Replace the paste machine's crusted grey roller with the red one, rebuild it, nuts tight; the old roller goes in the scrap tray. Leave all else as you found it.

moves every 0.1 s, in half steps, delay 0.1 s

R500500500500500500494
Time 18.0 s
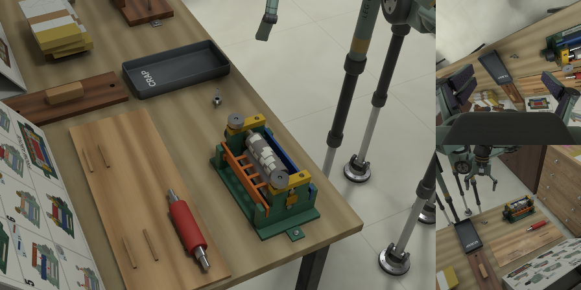C546 R519631457481597515500516401120e602610408

R498502494496514501500
R495506483492534502484
R492510471486560504500e485520491
R492512461481582507486e500502500
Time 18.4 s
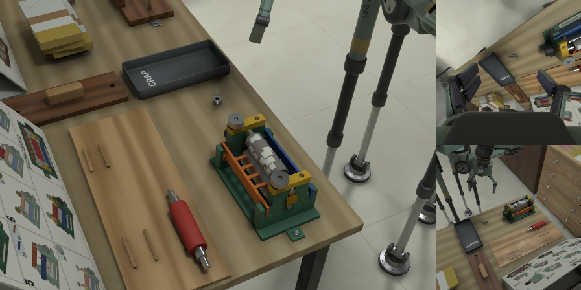C546 R518632454483597514475510404103e600613407

R490514453479594507500e502496501
R489514451479598506482e501496502
R487516452481600505500e499492502
R490514453482598503484e499488504
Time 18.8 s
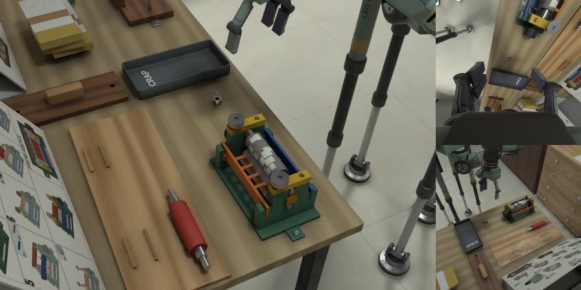C546 R516635443487599511417495445082e600612407

R490514453482598503500e494496502
R487514452484600502482e494496502
R488514454486600502500e495492503
R490514453486602502483e492496502
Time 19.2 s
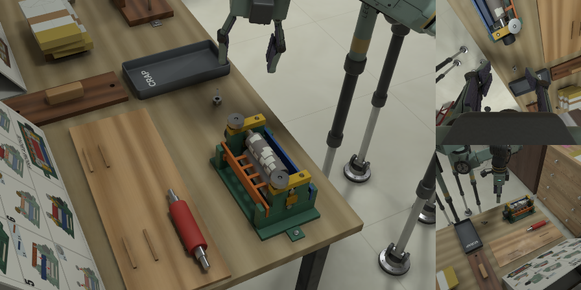C546 R513638433493599507402491518061e599611408

R490514453487600499500e492492502
R490514453489598497482e487500499
R488516454491598496500e488498501
R487520452493600496496e485504500
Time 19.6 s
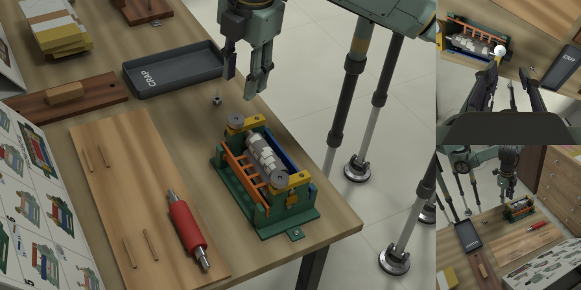C546 R511642422498600503441497581040e596611408

R492530463493580498500
R495548481496546499500
R497552490498520499500
R499542498500508500500
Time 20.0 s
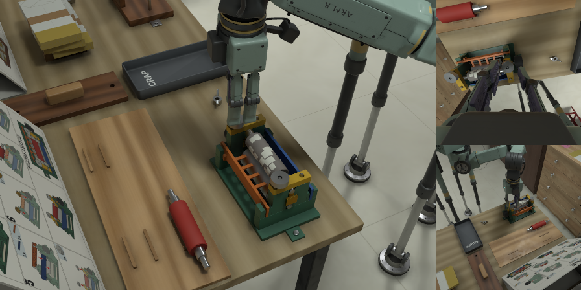C546 R510651417500600500478500597039e595616406

R500522500
R500508500
hold
hold
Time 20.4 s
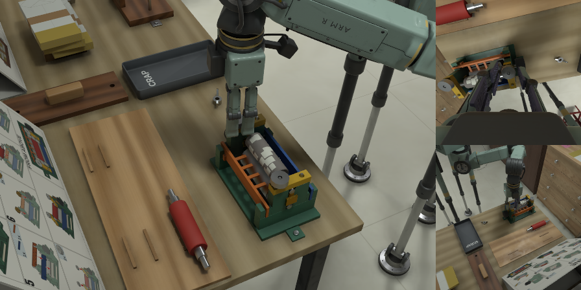C546 R510654417500600500478499598039e596618406

hold
R500500500500500500473
hold
R500498500
hold
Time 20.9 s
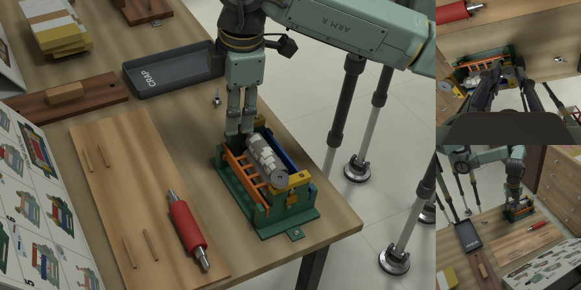C546 R510653417500600501479499598026e596618406

hold
hold
hold
hold
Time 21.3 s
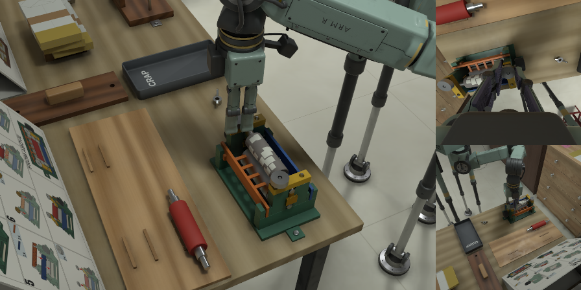C546 R510653417500600501478499598025e596618406

R500498500498490501500
R500498500500448500500
R500498500500408500500
R500498500500392500500
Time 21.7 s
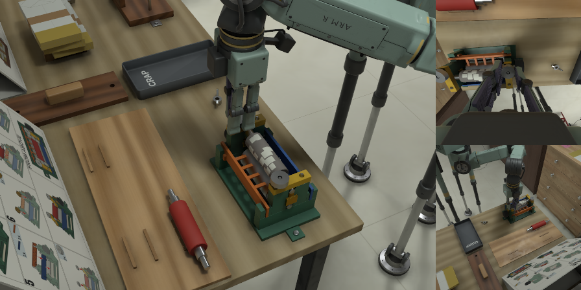C546 R510653417500600500445500584025e596615406

R500498500500390500500
R500498500500388500500e510460514
R500498500500388500500
R500498500500390500500e505472511
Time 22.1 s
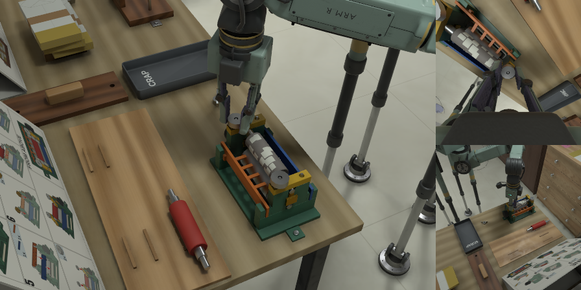C546 R510653417500600500401500515025e598607409

R502498499500390500500e501492504
R502498499500392500500
R502498499500390500500e501496502
R502498499500388500500e500498500
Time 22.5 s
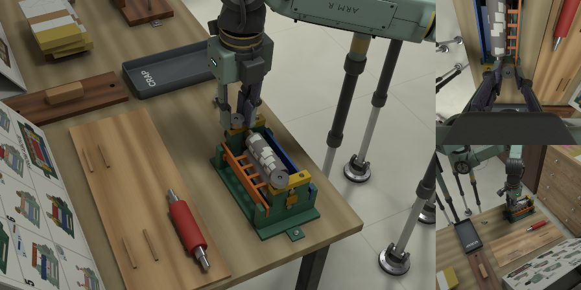C546 R509653417500600500422500438025e599605410

R500498500500388500500e497506497
R501498502500390500500e500500500
R501498502500390500500e499506498
R501498502500390500500
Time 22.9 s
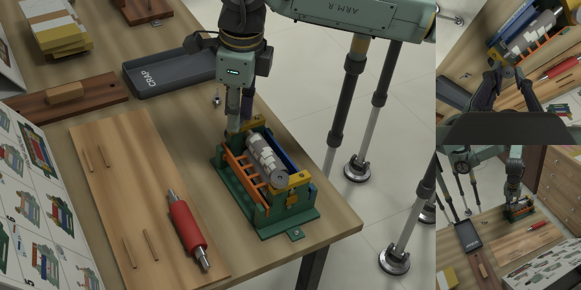C546 R510653417500600500495500400025e599606410

R501498502500392500500e500502500
R501498502500390500500e499504498
R501498502500390500500e499508496
R501498502500390500500
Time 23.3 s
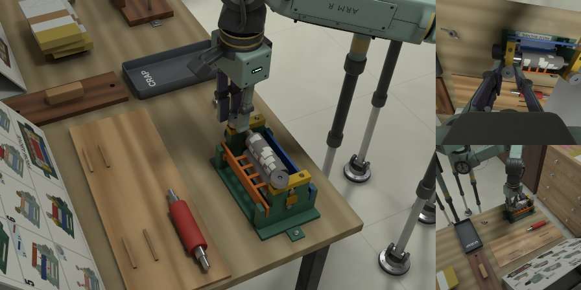C546 R510653417500600500570500429025e599606410

R501498502500390500500e501496502
R501498502500388500500e500500500
R499498502500390500500e498504499
R499498502500388500500e500498500
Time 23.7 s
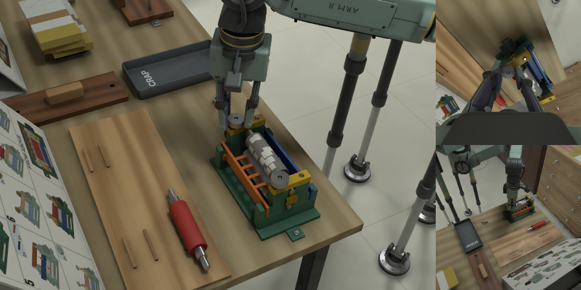C546 R510653417500600500600500505025e599606410

R498498501500392500500e499504498
R498498501500392500500e500500500
R498498501500400500500
R498498501500438500500
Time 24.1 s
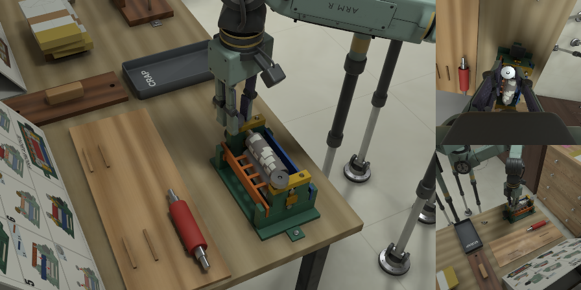C546 R510653417500600500566500575025e599604411

hold
hold
R498498501501502502510
R498498501500508500500
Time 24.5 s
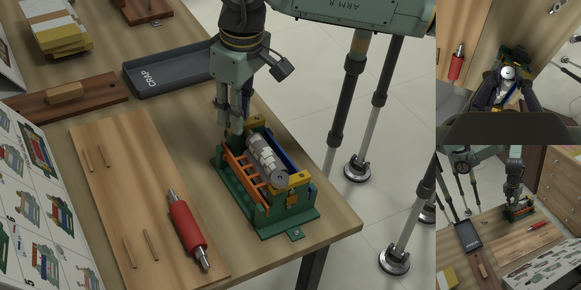C546 R510653417500600500560500580026e599603411

R500498500500522500500
R500500500500556500500
R502502499500590500500
R499502498500604500500
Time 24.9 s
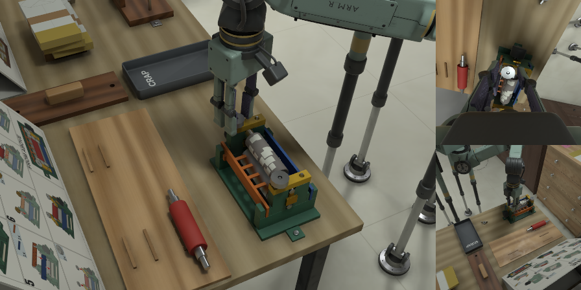C546 R510653417500600500586500551035e599607409

R500500500500608500500e490542484
R500500500500608500500
R500500500500610500500
R500500500500608500500e498500501
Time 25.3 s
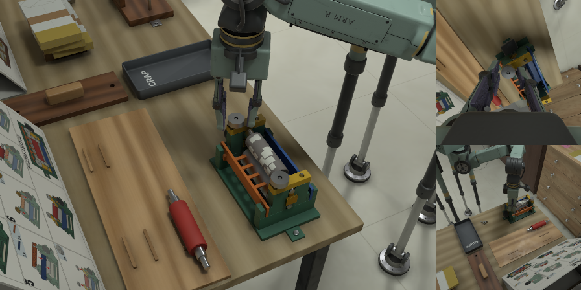C546 R510653417500600500596500471035e597615406

R500500500498606501500
R500500500498608501500e500498500
R500500500500608500500e500498500
R500500500500608500500e498500501
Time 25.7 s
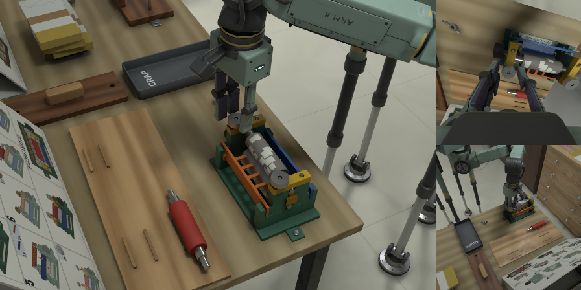C546 R510653417500600500544500410035e597614407

R500500500500606500500e501494502
R500500500500606500500
R500500500500608500500e500500500
R500502500500606500500e501496502
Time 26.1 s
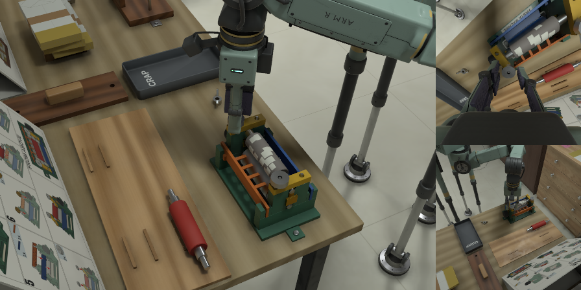C546 R510653417500600500465500406035e597614407

R500500500499606498500e498500501
R500498500500606500500e498498501
R500500500500606500500
R502500499500608500500e500500500
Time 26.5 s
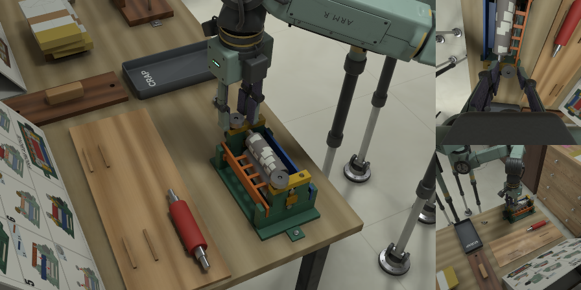C546 R510653417500600500408500461035e596615406

R500502500500608500500e501494502
R500500500500608500500e500500500
R500500500500610500500e501496502
R499500498500610500500
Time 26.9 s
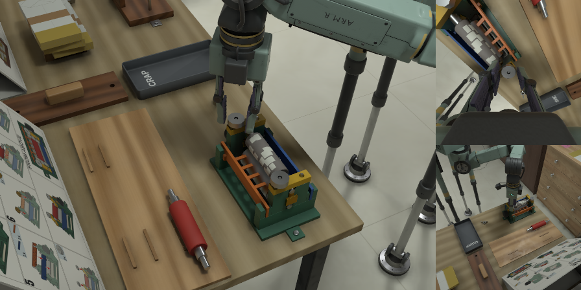C546 R510653417500600500409500540035e597614407

R500498500500608500500e501494502
R498500501500606500500e501492502
R500500500500598500485
R500500500500556500500
